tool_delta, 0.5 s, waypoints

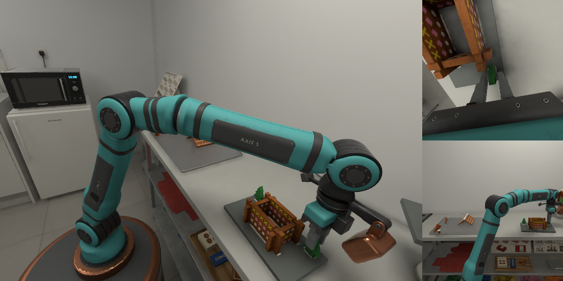R 280 412 322, -1 100 0, 89 1 46, 24. Camera 473, 2 42 91, 100 -5 0

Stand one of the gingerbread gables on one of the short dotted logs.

R553492433499499485504
